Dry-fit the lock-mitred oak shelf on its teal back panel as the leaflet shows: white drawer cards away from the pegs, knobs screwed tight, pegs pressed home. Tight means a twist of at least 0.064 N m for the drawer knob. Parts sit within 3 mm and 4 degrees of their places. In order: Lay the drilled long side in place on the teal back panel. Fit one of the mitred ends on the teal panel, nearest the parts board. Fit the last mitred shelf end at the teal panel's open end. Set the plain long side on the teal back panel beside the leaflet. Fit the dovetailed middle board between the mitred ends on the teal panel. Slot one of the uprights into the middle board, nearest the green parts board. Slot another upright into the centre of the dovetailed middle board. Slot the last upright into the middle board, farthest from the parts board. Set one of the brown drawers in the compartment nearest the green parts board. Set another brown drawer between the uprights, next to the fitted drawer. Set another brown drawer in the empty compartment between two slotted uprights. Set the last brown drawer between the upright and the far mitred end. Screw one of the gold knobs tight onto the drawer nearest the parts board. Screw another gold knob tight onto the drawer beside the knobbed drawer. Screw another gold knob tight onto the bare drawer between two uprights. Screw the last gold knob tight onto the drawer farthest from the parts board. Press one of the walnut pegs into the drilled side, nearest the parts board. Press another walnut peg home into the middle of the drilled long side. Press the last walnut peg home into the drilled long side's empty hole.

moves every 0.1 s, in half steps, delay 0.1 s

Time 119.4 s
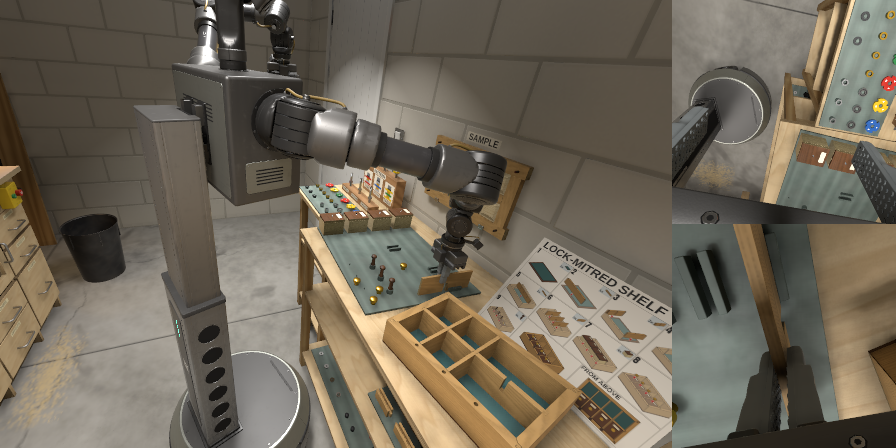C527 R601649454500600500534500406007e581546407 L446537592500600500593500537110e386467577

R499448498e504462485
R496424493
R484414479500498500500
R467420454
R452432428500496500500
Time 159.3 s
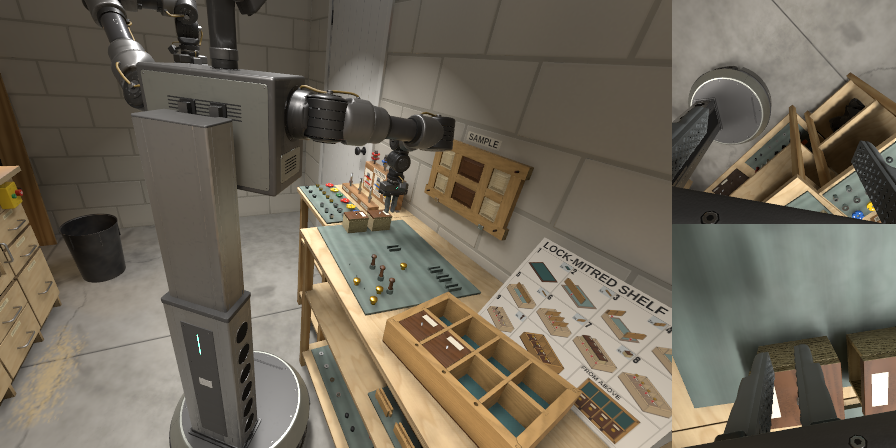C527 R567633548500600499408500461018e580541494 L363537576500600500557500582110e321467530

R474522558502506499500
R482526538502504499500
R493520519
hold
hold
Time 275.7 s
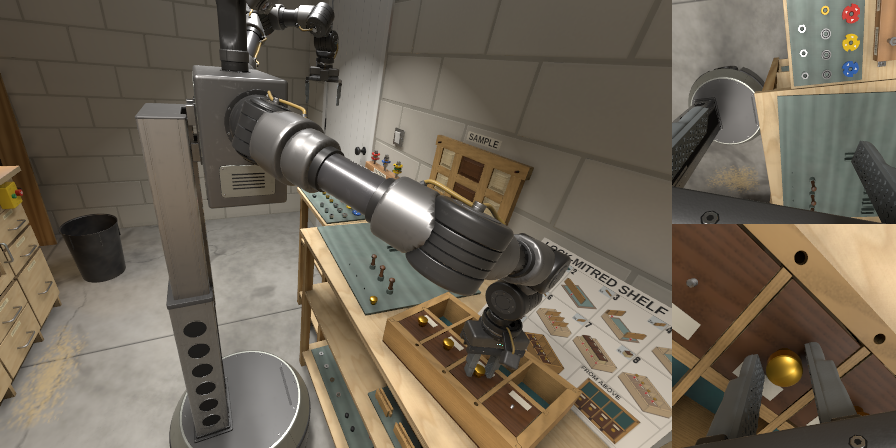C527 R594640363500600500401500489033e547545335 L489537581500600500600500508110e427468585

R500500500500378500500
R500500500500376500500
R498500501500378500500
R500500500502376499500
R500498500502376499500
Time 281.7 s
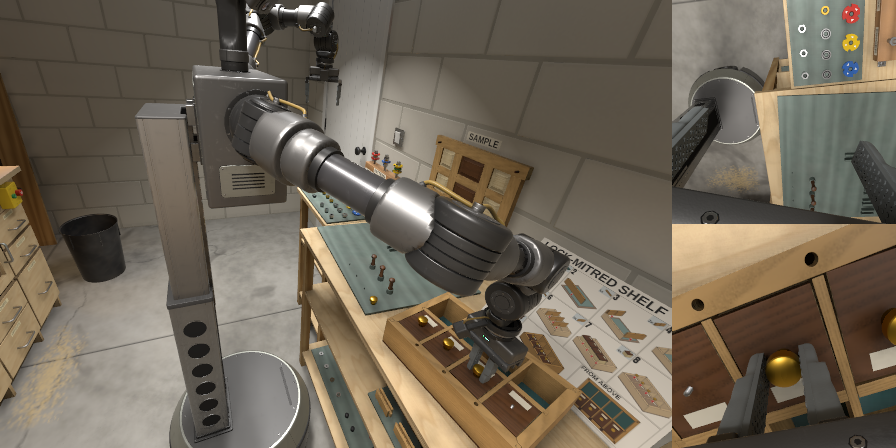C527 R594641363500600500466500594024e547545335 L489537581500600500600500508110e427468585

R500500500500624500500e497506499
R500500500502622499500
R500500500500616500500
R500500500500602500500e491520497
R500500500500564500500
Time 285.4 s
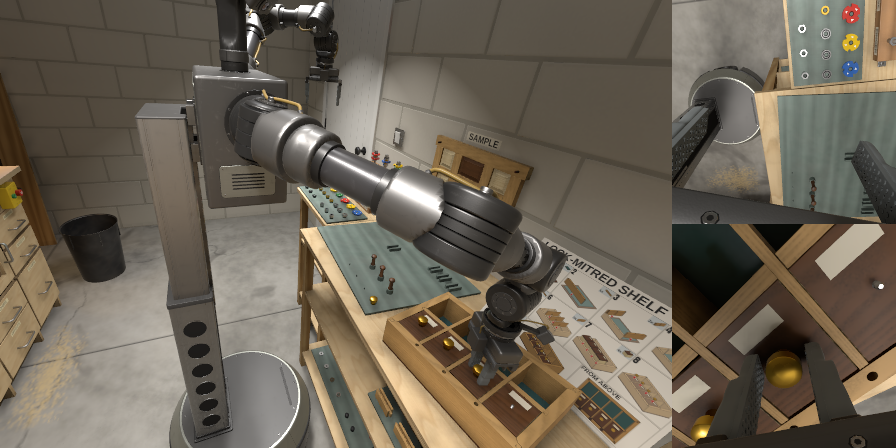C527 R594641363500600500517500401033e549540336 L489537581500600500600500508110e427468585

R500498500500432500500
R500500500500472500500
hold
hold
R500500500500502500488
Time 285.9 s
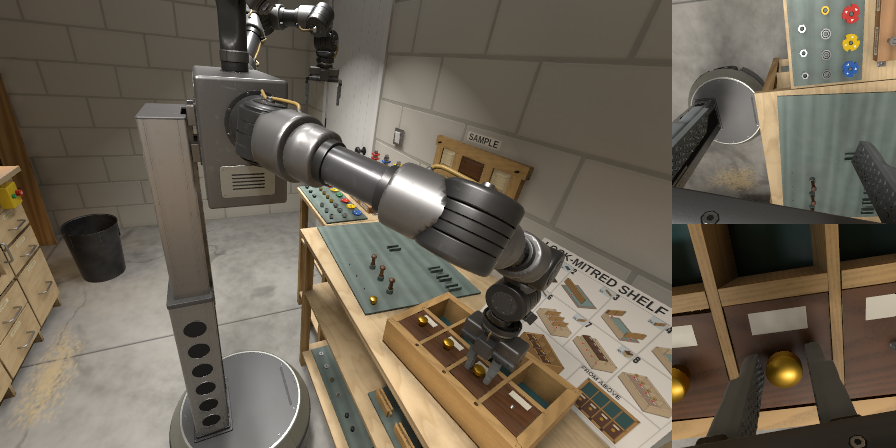C527 R594641363500600500562500422033e549539337 L489537581500600500600500508110e427468585

hold
R498500501500500500500
hold
hold
R500500500500528500500
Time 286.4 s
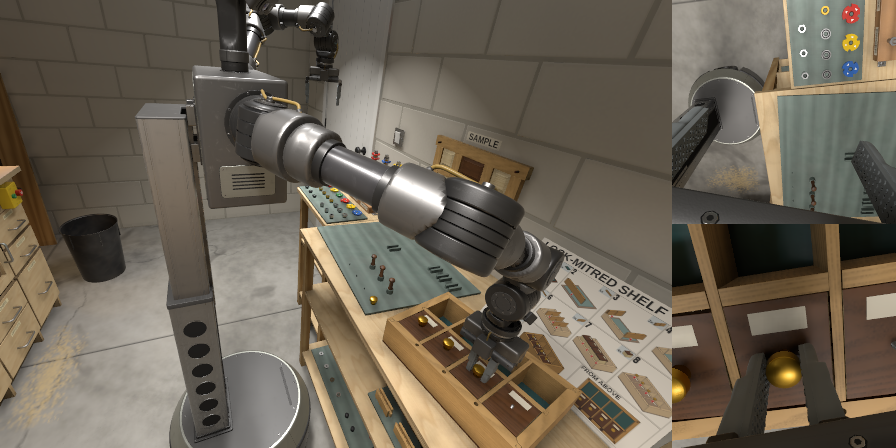C527 R594641363500600500562500421024e549539337 L489537581500600500600500508110e427468585

R500500500500570500500
R500500500500602500500e496504498
R500500500500614500500
R500498500500614500500
R500498500500616500500
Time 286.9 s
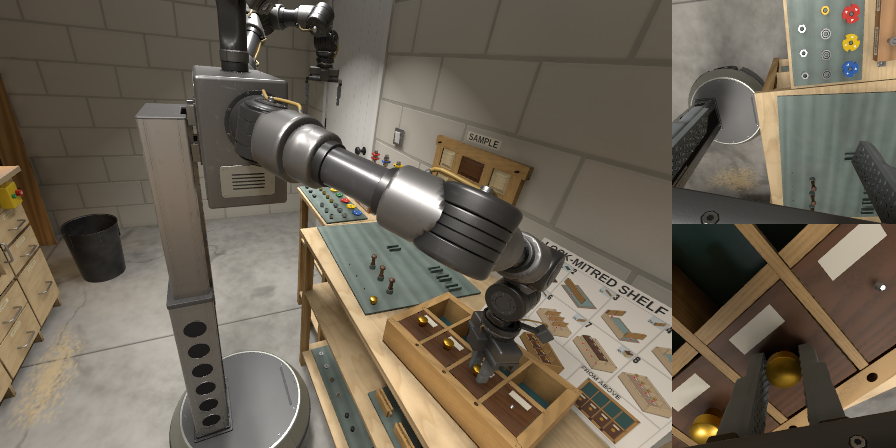C527 R594641363500600500499500400024e549540336 L489537581500600500600500508110e427468585

R500498500500616500500
R500500500500616500500
R500500500500614500500
R500498500500616500500e496504498
R500498500500618500500
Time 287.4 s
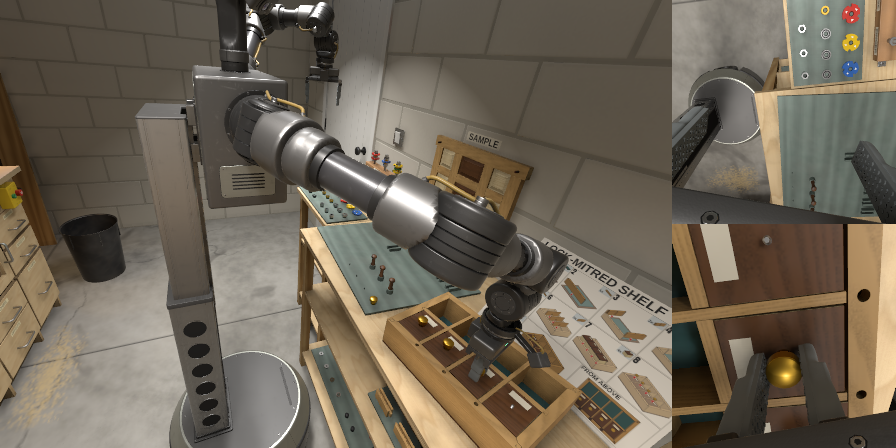C527 R594641363500600500417500444024e548543336 L489537581500600500600500508110e427468585

R501498502500616500500
R501500502500614500500
R498500501500616500500
R500498500502616499500
R500498500500616500500e496504498
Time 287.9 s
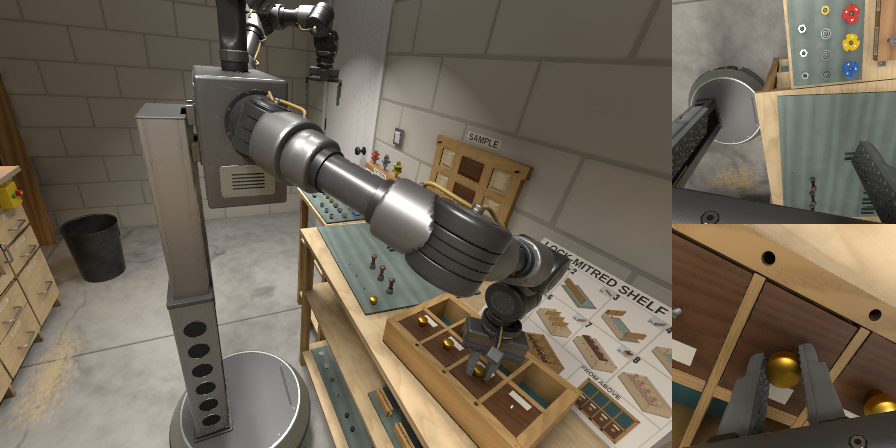C527 R594641363500600500407500538024e547545335 L489537581500600500600500508110e427468585

R500498500500616500500
R501498502500616500500
R501498502500616500500
R501500502500616500500
R501500502500590500500
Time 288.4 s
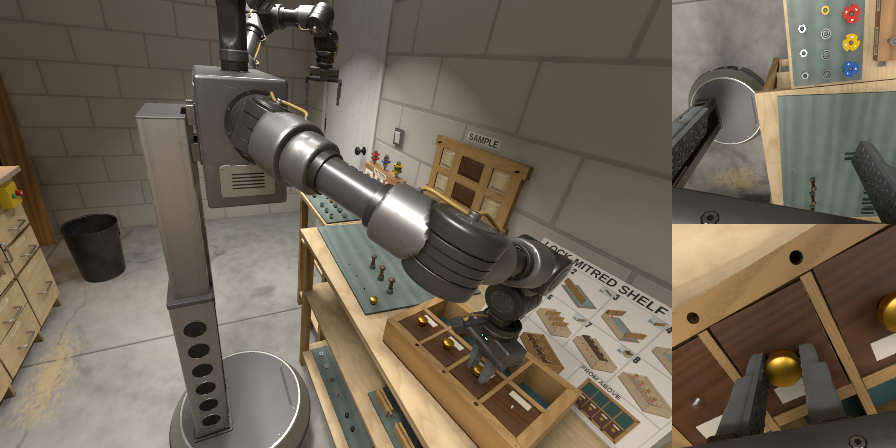C527 R594641363500600500479500598025e546548335 L489537581500600500600500508110e427468585

R498500501500548500500
hold
hold
R498498501500502500513
hold
hold
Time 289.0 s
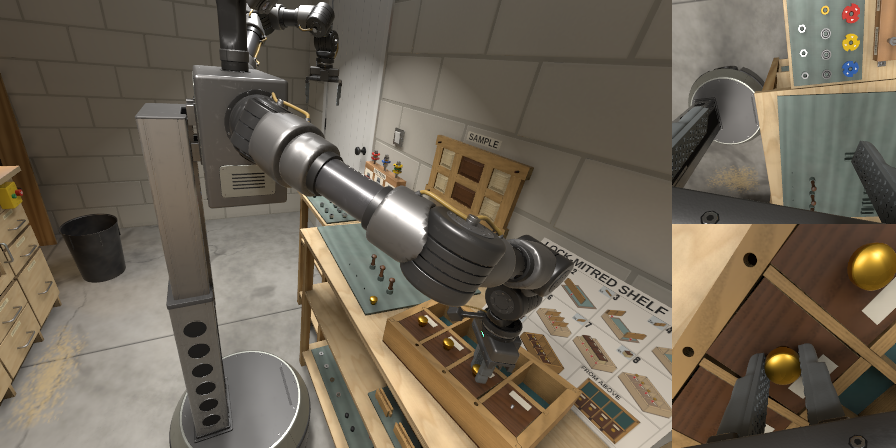C527 R594641363500600500510500600024e546549335 L489537581500600500600500508110e427468585

hold
hold
R500488500
R502470499500498500500
R496454508500494500500e499474491
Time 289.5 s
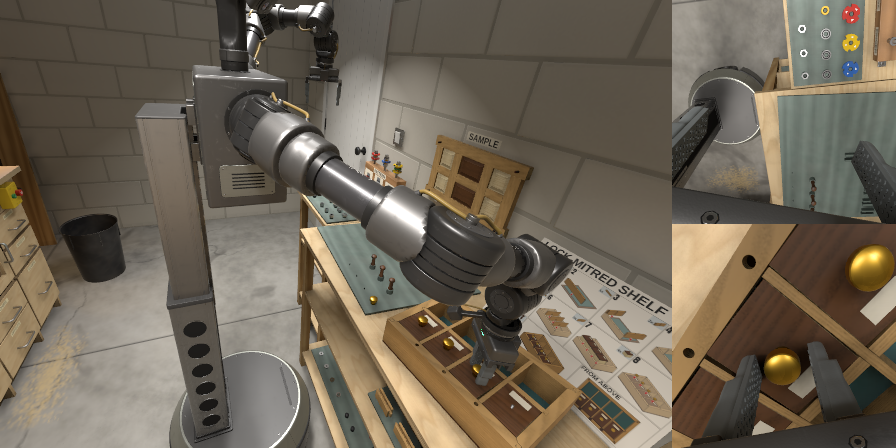C527 R594640363500600500510500599037e546549335 L489537581500600500600500508110e427468585

R486446519500490500500e501462490
R472454540500484500500e504464495
R459468558500476500500e503468498
R447486576500468500500e510480508
R442494586500462500500e515486516
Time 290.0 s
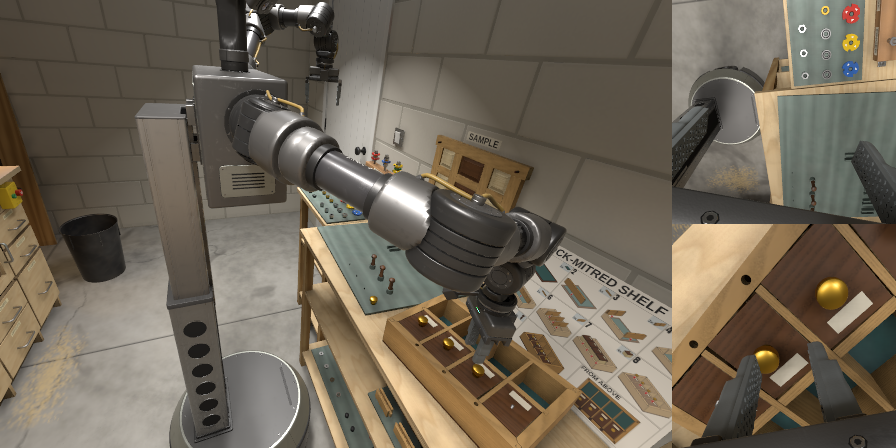C527 R590630368500600500502500600037e546541333 L489537581500600500600500508110e427468585

R439500593501460502500e523492528
R438502594501458502500e530494538
R435504594501458502500e534492544
R435504594500460500500e539492556
R437506592500460500500e543494568
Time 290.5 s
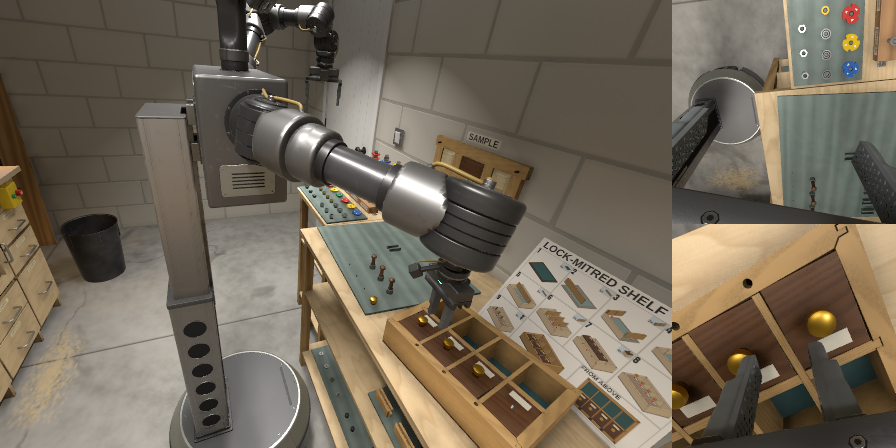C527 R576629389500600500470500595037e552539340 L489537581500600500600500508110e427468585

R437508592500460500500e545492578
R437510592501460502500e542498582
R437514592501460502500e539512592
R437524592501460502500e535526599
R437534590500460500500
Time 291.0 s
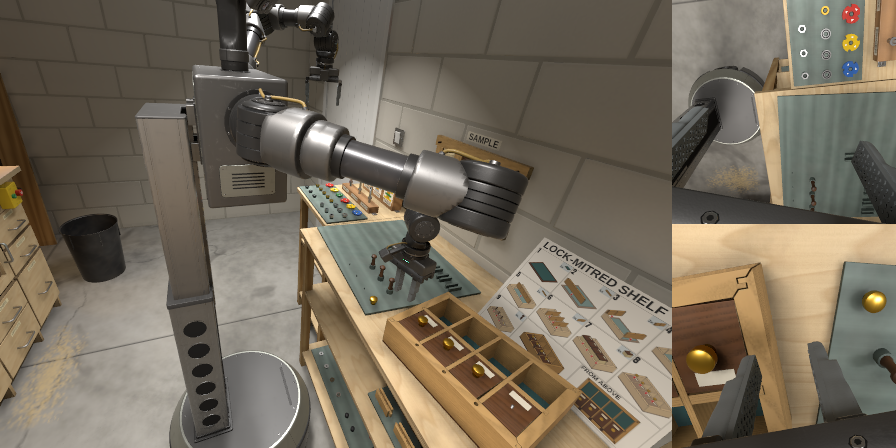C527 R559631414501600500437500578037e562538359 L489537581500600500600500508110e427468585

R444548583500462500500
R453564570500468500500
R465568549500478500500
R481558525
R494536509
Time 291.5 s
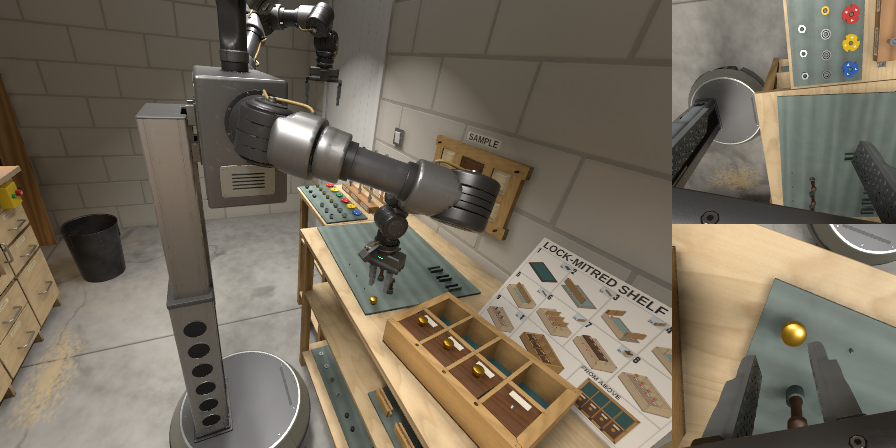C527 R546644433500600500418500557037e566550382 L489537582500600500600500508110e427468585

R500516500
R500504500501498502500
hold
R500500500500500500500
hold
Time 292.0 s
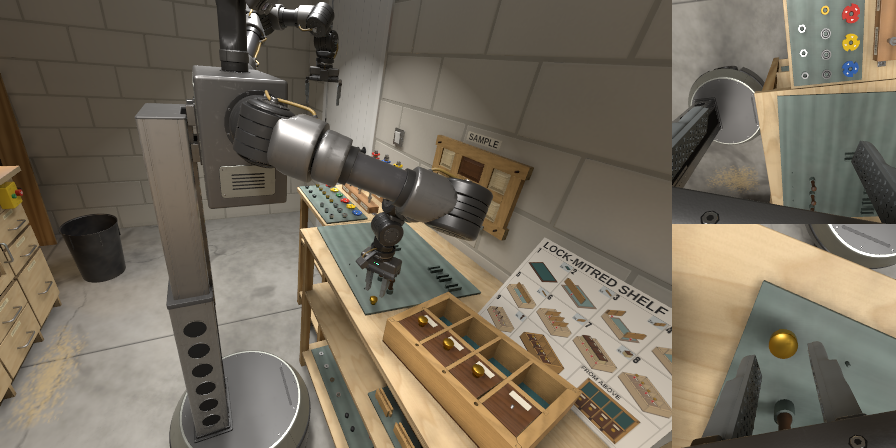C527 R545649434500600500416500555037e565554383 L489537581500600500600500508110e427468585

hold
R500510500
R500522500
R500532500
R500534500
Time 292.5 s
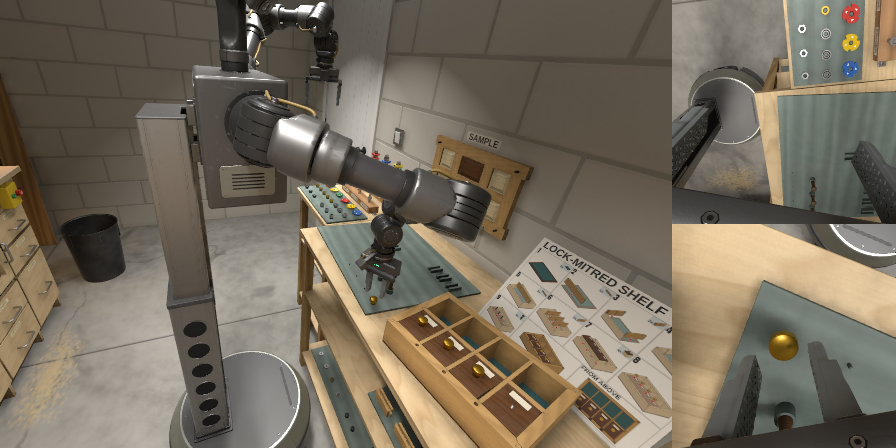C527 R545651434500600500417500555037e565555383 L489537581500600500600500508110e427468585

R500534500
R499530498e495514503
R499520498
hold
hold
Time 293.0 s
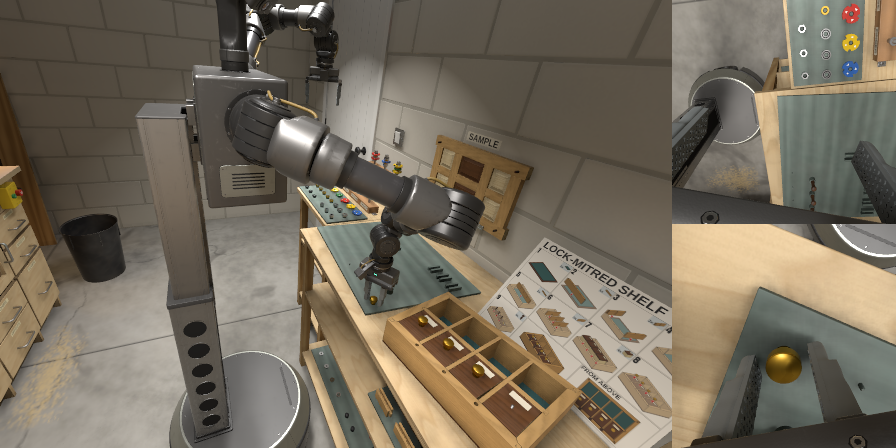C527 R545658434500600500417500555037e564559384 L489537581500600500600500508110e427467585

hold
R502500499500500500484
hold
hold
hold
R500496500
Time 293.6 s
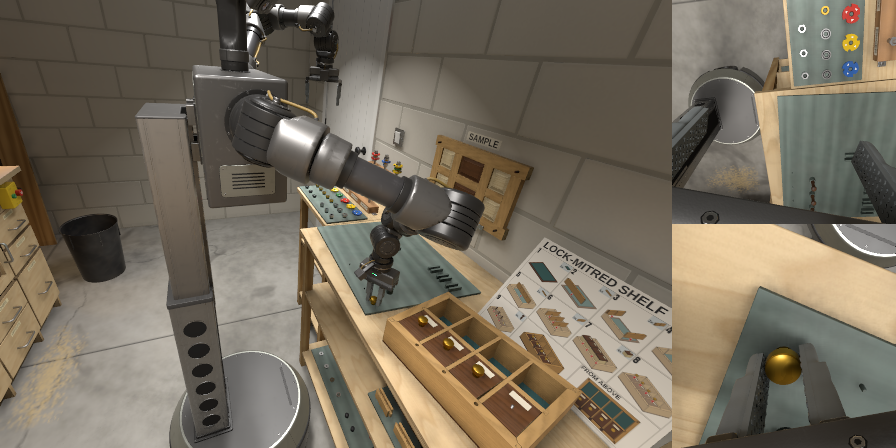C527 R545658434500600500417500555024e564559384 L489537581500600500600500508110e427468585

R498478501
R500454500
R508426490500496500500
R517408475500490500500
R533406452500478500500
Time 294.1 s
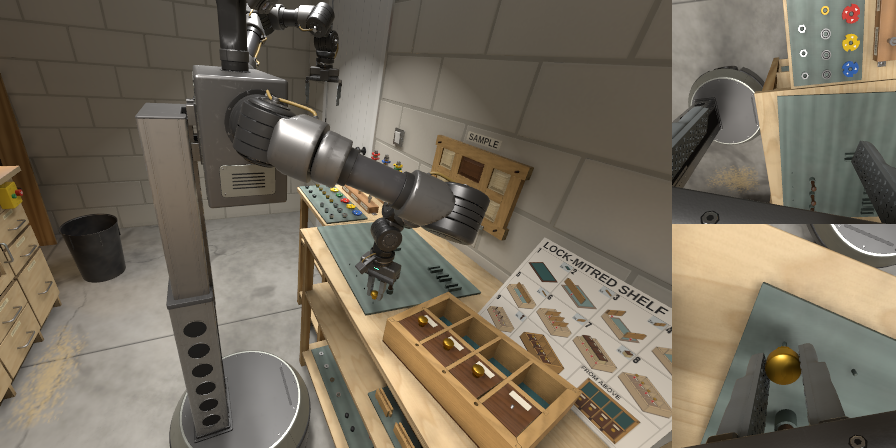C527 R546651433500600500416500555024e565554382 L489537582500600500600500508110e427468585

R546420429500470500500
R558436414500464500500e483436398
R564450405500460500500e473444393
R566464401498458501500e466454398
R566472401498458501500e461468408
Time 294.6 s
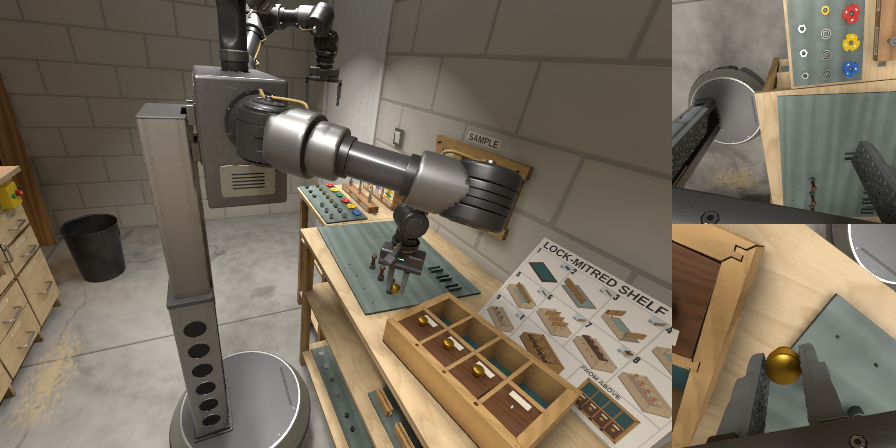C527 R557632416500600501405500532024e563538361 L489537581500600500600500508110e427468585

R568478400500458500500e457472413
R568482400499456498500
R567484398499456498500
R567484398499456498500
R567486398500456500500
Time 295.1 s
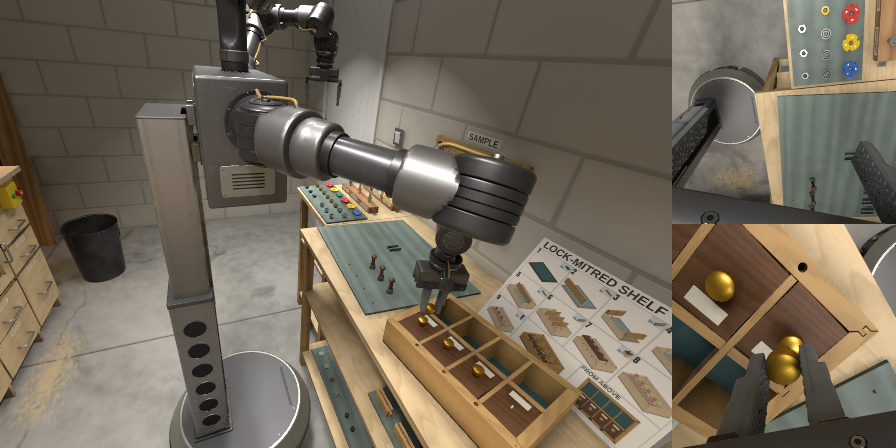C527 R574627392500600500400500496024e553532341 L489537581500600500600500508110e427468585

R568486400500456500500
R568488400499456498500
R566494401499456498500e490490485
R568502400499456498500e499494496
R567512403499458498500e510498508
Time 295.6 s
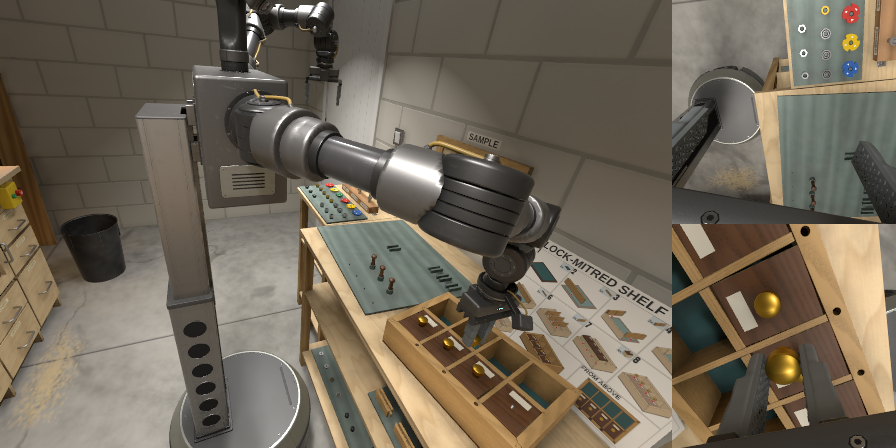C527 R590624367499600501408500461024e547530333 L489537581500600500600500508110e427468585

R560534410499462498500
R553552424499466498500
R535560448499476498500
R518550476499488498500
R506532494
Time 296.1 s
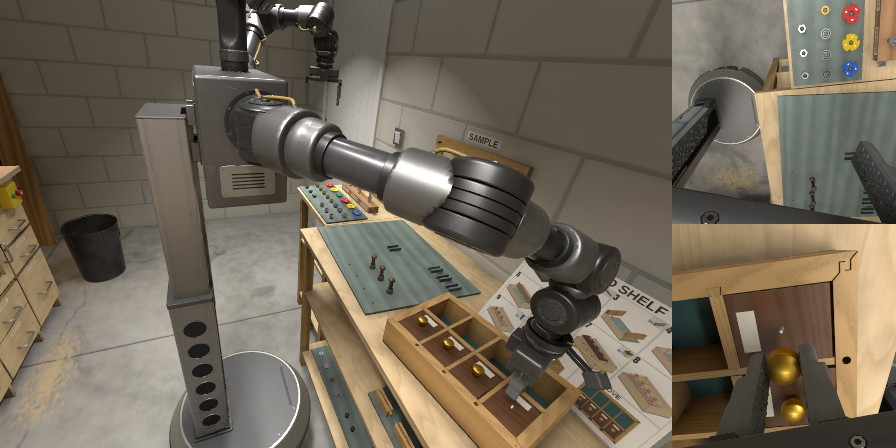C527 R604632347500600501423500436024e551533338 L489537581500600500600500508110e427468585

R500512500500498500500
hold
hold
hold
R501502502500492500500
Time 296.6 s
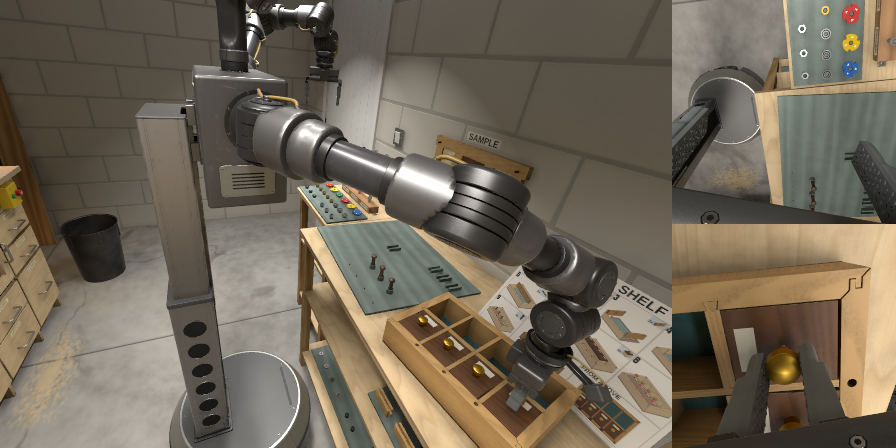C527 R605636346500600501425500434024e552536340 L488537581500600500600500508110e427468585

R498506501500478500500
R498508501499464498500
R497508499499458498500
R498508501500458500500
R498508501500460500500
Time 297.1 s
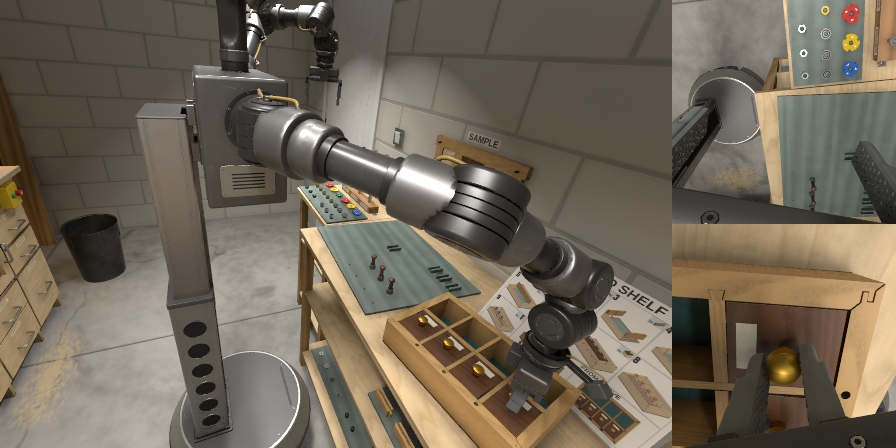C527 R605638346500600500440500420024e552536340 L489537581500600500600500508110e427468585

R500510500500460500500
R499508498500460500500
R500506500500468500500
R500502500500482500500
hold
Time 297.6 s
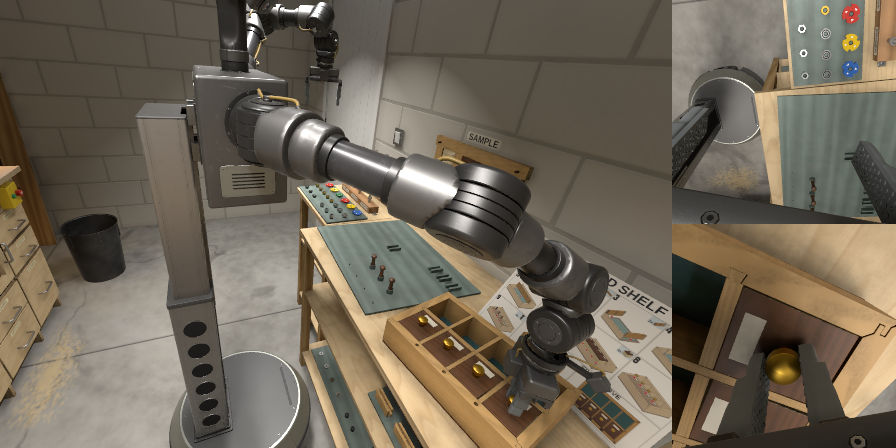C527 R605640346500600500469500405024e552536341 L489537581500600500600500508110e427468585

R500502500
hold
R500502500500508500500
R500502500500544500500
R500502500500586500500
R500502500500612500500
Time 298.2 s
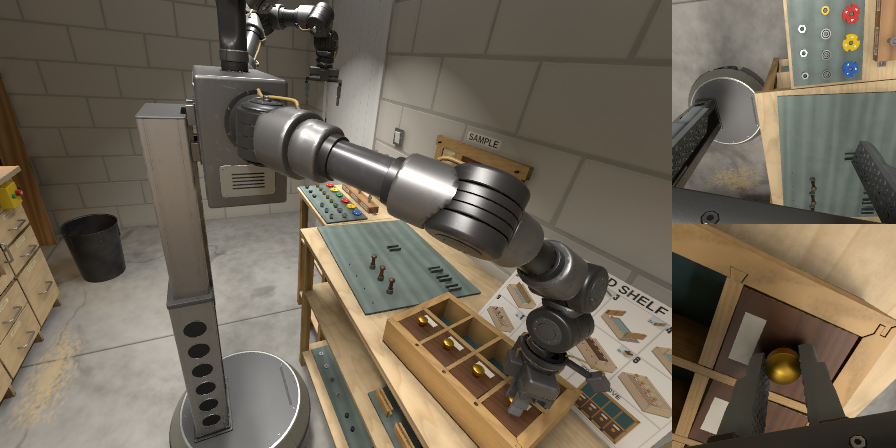C527 R604640346500600500462500408024e552536341 L489537581500600500600500508110e427468585

R499502498500618500500
R499502498500620500500
R499502498500620500500
R500502500500620500500
R500502500500618500500
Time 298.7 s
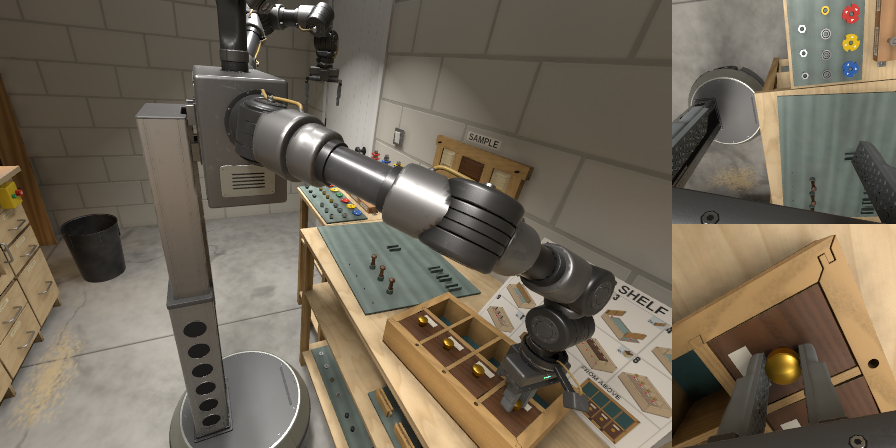C527 R605640346500600500402500479024e551541339 L489537581500600500600500508110e427468585

R498502501501618502500
R498502501501618502500
R498502501500618500500
R500502500500612500500
R500502500500590500500e501506502
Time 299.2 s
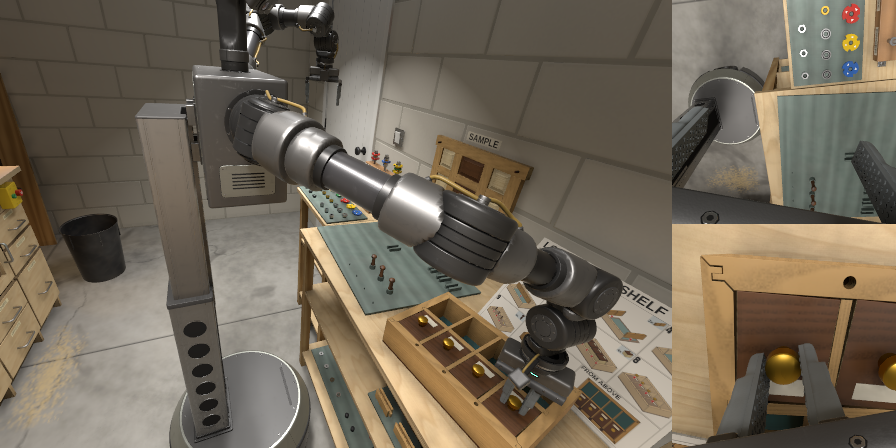C527 R605640346500600500429500571024e550545339 L489537581500600500600500508110e427468585

R498502501500562500500
R498502501500544500500
R498502501500538500500
R500504500500538500500
R500502500500544500500
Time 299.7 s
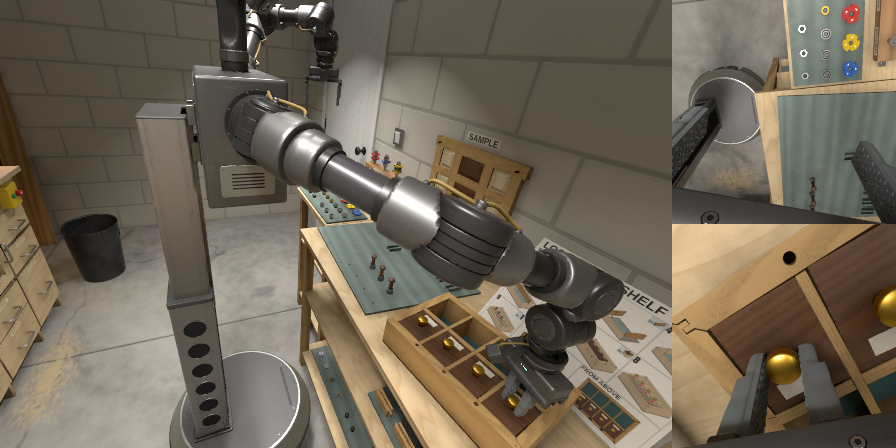C527 R605640346500600500477500597024e550546339 L489537581500600500600500508110e427468585

R498502501500568500500
R498502501500596500500
R499504503502612499500
R499504503502618499500
R499504503502618499500
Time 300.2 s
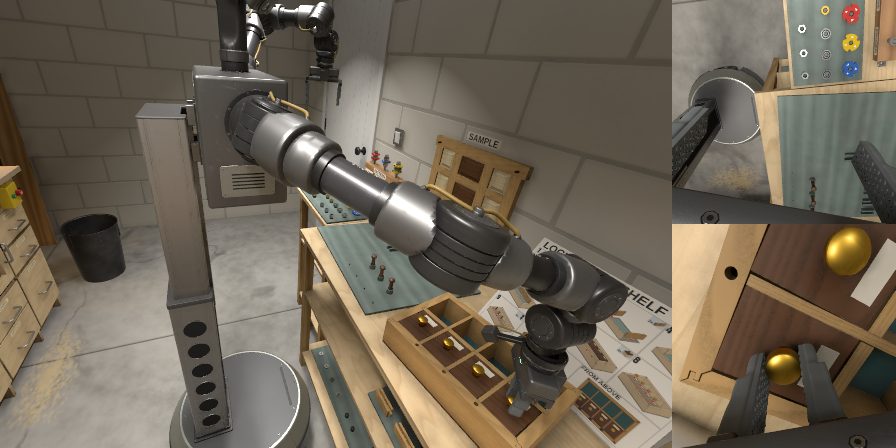C527 R605640346500600500540500591024e549548339 L489537581500600500600500508110e427468585

R499504503501610502500e502508506
R499504503501574502500
hold
hold
hold
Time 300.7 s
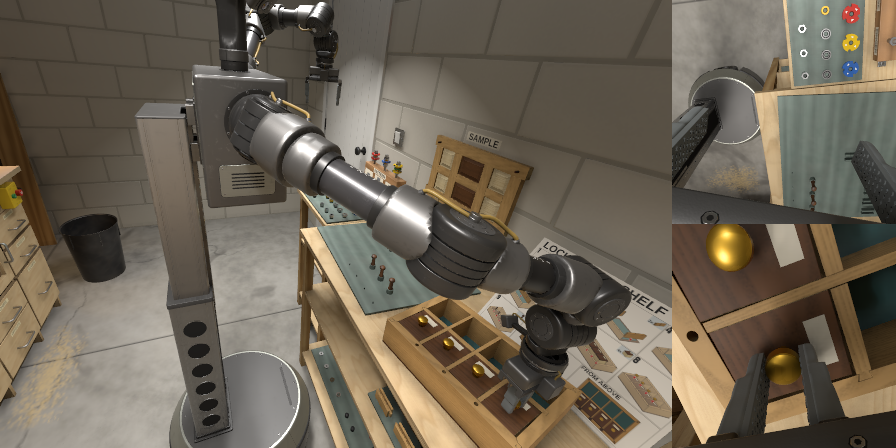C527 R604640346500600500591500541024e549550339 L488537581500600500600500508110e427468586

R500500500500500500500
hold
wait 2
R500500500500500500509
hold
hold
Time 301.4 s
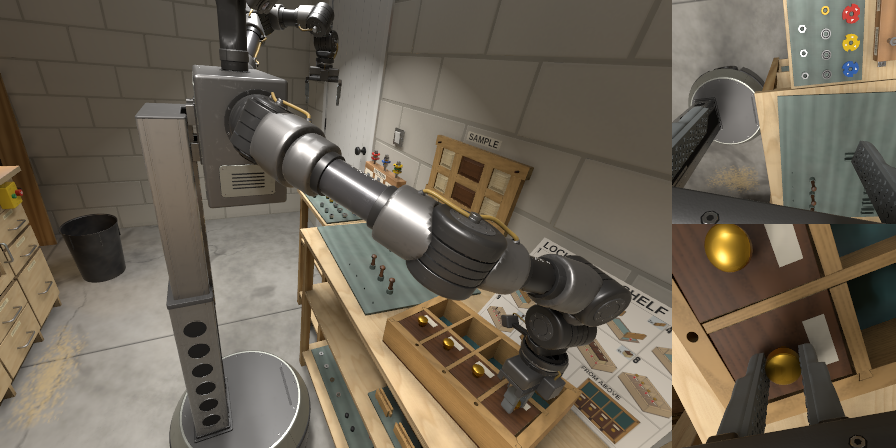C527 R604640346500600500591500541024e549550339 L489537581500600500600500508110e427468585

hold
R500500500500496500500
R501500502500460500500
R502502503500416500500
R502502503500386500500
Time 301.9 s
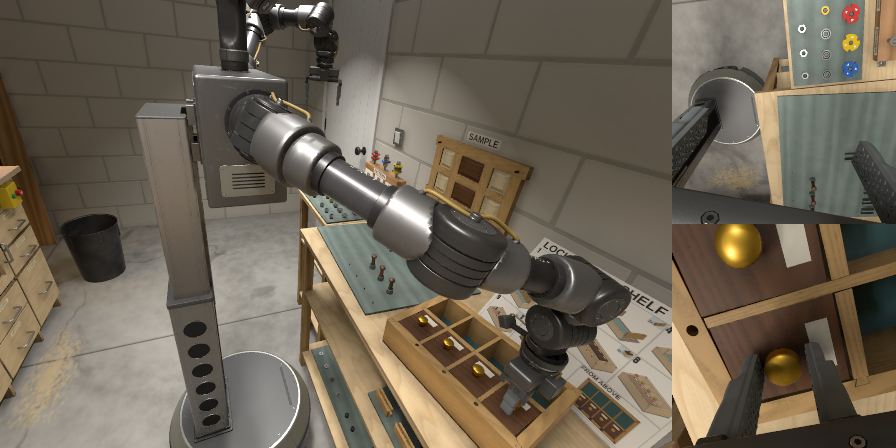C527 R605640346500600500583500555033e549550339 L489537581500600500600500508110e427468585

R501502502500378500500
R498500501500376500500
R499498498500376500500
R499498498500376500500e507482500
R500500500500376500500
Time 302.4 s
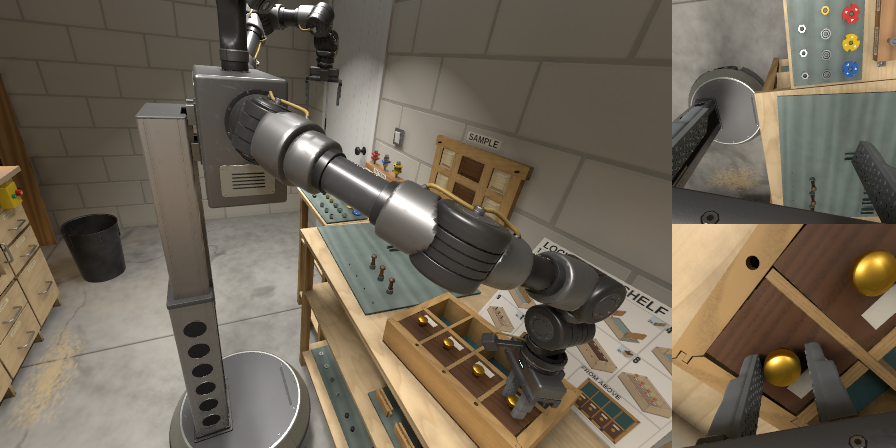C527 R605640346500600500496500600033e549548339 L489537581500600500600500508110e427468585

R498500501500376500500
R498500501500378500500
R500500500500376500500
R500500500500378500500
R500500500500376500500e508480504
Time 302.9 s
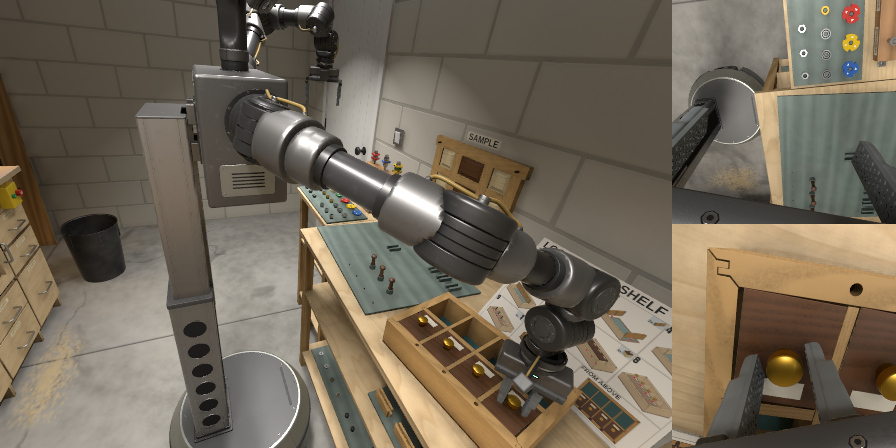C527 R604640346500600500412500547033e550544339 L489537581500600500600500508110e427467586

R500500500500376500500
R500500500500376500500
R500500500500376500500
R500498500500376500500
R500498500500376500500
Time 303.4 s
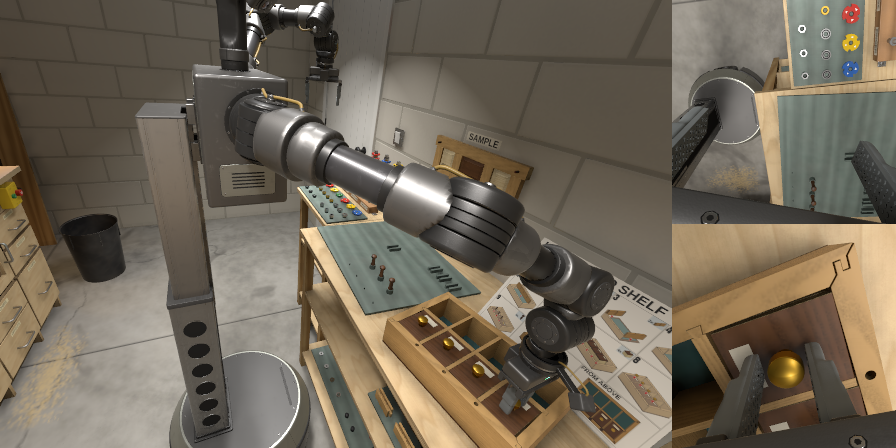C527 R605641347500600500415500447033e552540340 L489537581500600500600500508110e427467586

R500500500500376500500
R500500500500378500500
R500500500500376500500
R500498500500376500500e497496499
R500500500500376500500
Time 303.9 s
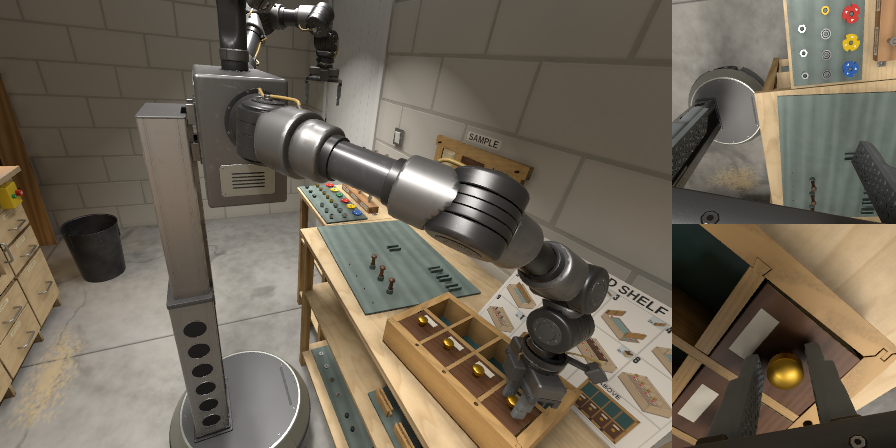C527 R605640346499600500502500400033e553537342 L489537581500600500600500508110e427467586

R500500500502376499500e498500497
R500500500502376499500e498500497
R499500498500376500500
R498500501500376500500e501498502
R501498502500376500500
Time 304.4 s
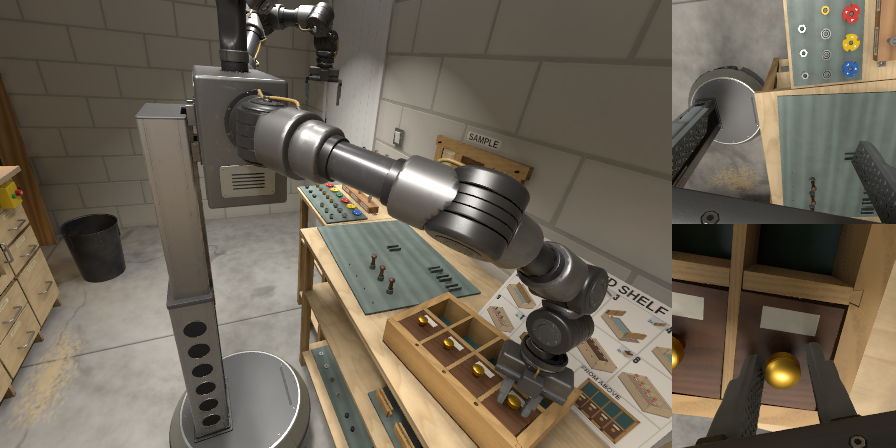C527 R605640346500600500588500452033e553537341 L489537581500600500600500508110e427468585

R500500500500378500500
R500500500500378500500
R500500500500414500500
R500500500500458500500
hold
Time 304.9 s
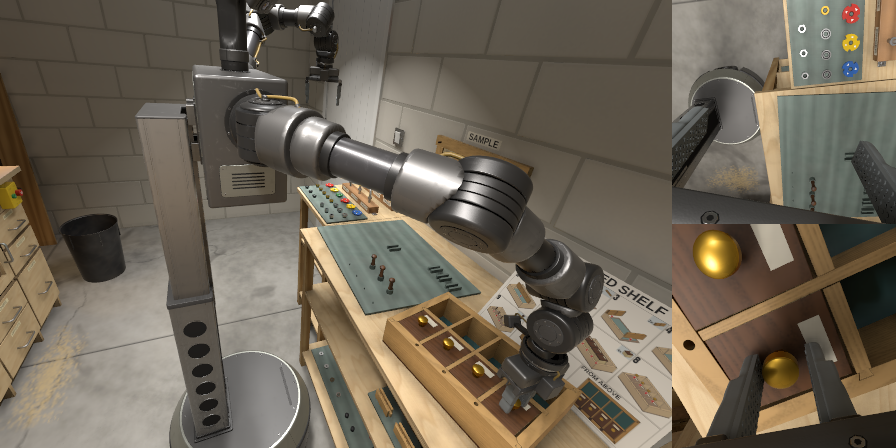C527 R605640346500600500592500538033e554534343 L489537581500600500600500508110e427468585

hold
R499500498500502500488
hold
hold
hold
